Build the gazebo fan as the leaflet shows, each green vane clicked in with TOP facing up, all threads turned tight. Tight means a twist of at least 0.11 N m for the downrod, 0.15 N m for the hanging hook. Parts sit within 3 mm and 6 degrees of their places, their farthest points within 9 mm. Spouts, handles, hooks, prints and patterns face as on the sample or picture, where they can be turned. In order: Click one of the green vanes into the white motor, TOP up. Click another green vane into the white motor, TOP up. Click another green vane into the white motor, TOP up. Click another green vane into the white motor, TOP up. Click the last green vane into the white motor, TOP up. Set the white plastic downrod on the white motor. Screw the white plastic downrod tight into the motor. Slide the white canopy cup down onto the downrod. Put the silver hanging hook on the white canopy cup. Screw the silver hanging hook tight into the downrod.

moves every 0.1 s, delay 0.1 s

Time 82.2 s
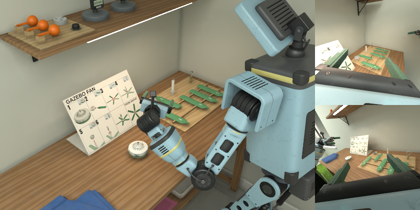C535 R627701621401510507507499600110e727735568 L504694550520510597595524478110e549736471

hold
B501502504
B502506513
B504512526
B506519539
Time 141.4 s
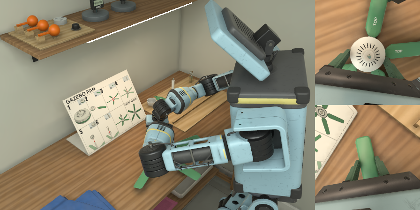C535 R494768579476592532596518521044e570713605 L504767535492594534598500522097e501690444

hold
hold
hold
R500499500
R500492500 L500497501500497500500
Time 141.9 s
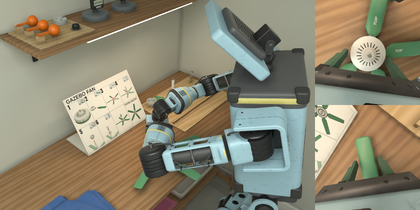C535 R494768579476592532596518521058e570713605 L504767535492594534598500522110e501690444

R500483501 L500494501500493500500
R503474508500498499500 L500493501500489500500
R507470518500495498500 L501494500500485500500
R513479532500491497500e517481530 L501497501500482500500e502502505
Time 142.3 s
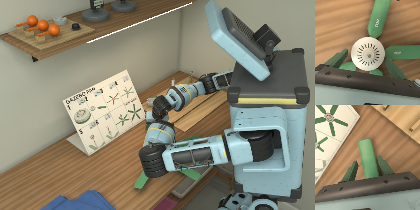C535 R495760581476592531596517523058e571709610 L504765535488594532594500534110e501690444

R517491542500489496503 L501499501500481500500
R520497548499488496500 L501500501500480500500
R520499548499487496500 L501500501500480500500
R520499548499487496500 L501499501499480500500
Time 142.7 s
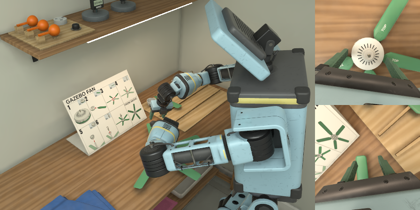C535 R502756599476593527591512539061e584701624 L505764535480594528580500559110e502693447

R519498547500487496500 L501499500499481500500
R520498548500487496500 L500500500500481500500
R520499548500487495503 L500501501500481500500
R520498548499487495500 L500501501500480500500
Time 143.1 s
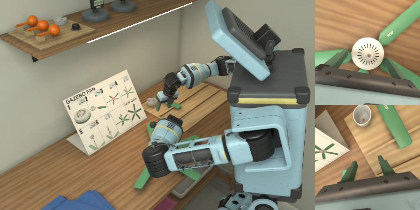C535 R511755619478595522583506556062e597694632 L505764535473594521560500580110e504696451

R520498547499487496500 L500501501500480500500e504504512
R519499544500488496500 L500500501500481500500
R517499540500489496500 L501501501500481500500
R512499530500492498500 L501503501499482500500
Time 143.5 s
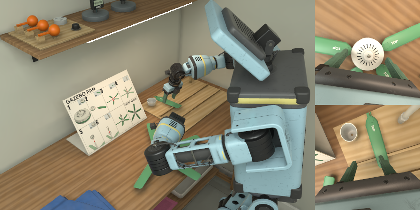C535 R519755639480596518571501570064e606687636 L505764536468594512534499594110e506699456

R508499519500495499500 L500505500499483500500
R504500509500497499500 L500506500500487500500
L500506500500492500500
L500504501500496500500
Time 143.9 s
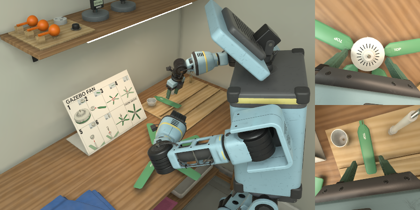C535 R522754646481597517566500575064e608686637 L505767536467594504513500599110e509702459

hold
L500500500
hold
R500501500
R500508500499501499500
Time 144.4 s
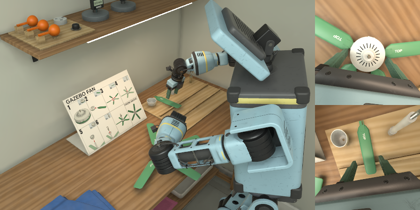C535 R522754646481597517566500575064e608686637 L505767536466594504511500599110e509702460

R501516500498501497496 L500501500500499500500
R501526499497501496500
R501531500497501497500e488510495
R501527500498500498500 L501500500
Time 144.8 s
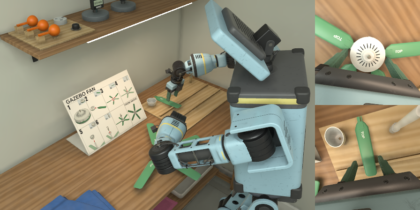C535 R522763646485598514567500574060e604690635 L505767536466594503510500600110e509702460

R500517500499500499500
R500509500
R500503500
hold
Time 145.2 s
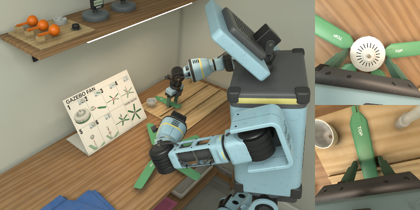C535 R522769646487598512567500574060e602692634 L505767536466594503510500600110e510702460

R500500500500500500460 L500500500500500500460
R500500500500500500460 L500500500500500500460
R500501500500500500460 L500500500500500500460
R500501500500500500460 L500500500500500500490
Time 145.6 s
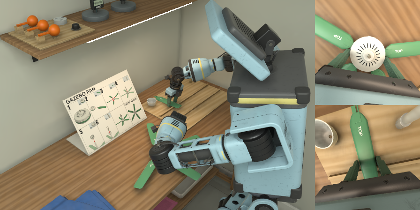C535 R522769646487598512567500574045e602692634 L505767536466594503510500600097e510702460

R500500500500500500490 L500500500500500500490
R500500500500500500490 L500500500500500500490
R500500500500500500490
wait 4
R500492500 L499500500500503500500
R503483498 L499499500500506500500
R512477489 L500499499500510500500
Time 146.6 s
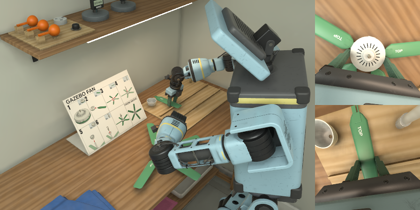C535 R522767646487598512567500574044e604690635 L505767536467594504513500599097e509702459

R524478477 L500498499500514500500
R534482469 L500498499500516500500
R536486465500498500500 L500498499501517501500
R527491467500492500500 L501499499501518500500
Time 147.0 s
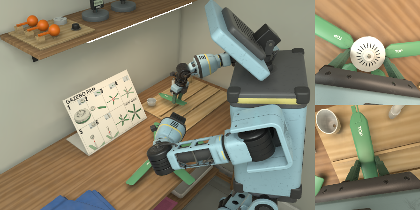C535 R533758636486598513567500574044e616683638 L505767536468594511533500594097e507700455

R514495470500486500500 L500499499500518500500
R502498476500483501500 L499500499500517500500
R494500482501481501500 L499500500500517500500
R489501487501481501500 L500499499500518500500
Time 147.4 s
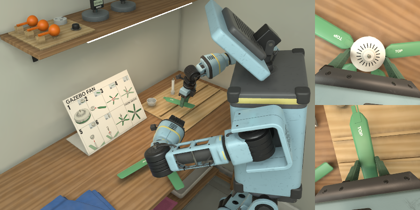C535 R538756625483598510550500587044e619682639 L505767535472594519557500582097e505697451

R486501488501481502500 L500498499500518500500
R486502489501481502500 L499499499500518500500e494490492
R486502490501481502500 L499499499500518500500
R486501490501481502500 L500499499500517500500
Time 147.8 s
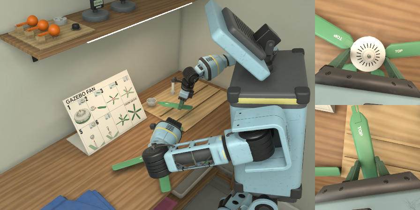C535 R533757619478597507523499597044e615684638 L505767535478594526577500564097e503694448

R486501490501481501500 L500499499500517500500
R486502489501481501500 L499499500501517500500
R486502489501481502500 L498499500501517500500
R486501489501481502500e489502499 L499500499500517500500
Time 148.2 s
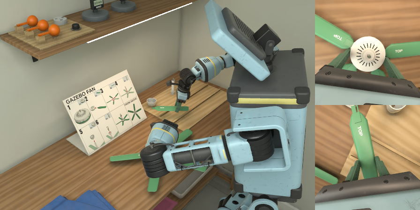C535 R526758615475597502495497600044e611687637 L505767535486594531591500542097e501691445

R487501490501481501500 L500500499500515500500
R487501490501482501500 L500500500500511500500e498493500
R486502489501482502500 L500500500500507500500
R486502490501481502500
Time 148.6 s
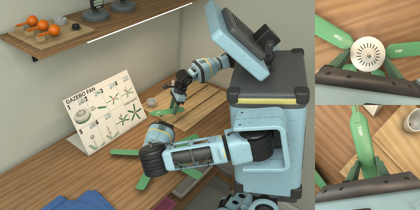C535 R521758610473596496468495594044e606688636 L504767535492594533597500523097e500689445

R487502489501481501500 L500500500500501500500
R487501490501481502500 L500500500
R487501489501481502500
R487501489501481501500
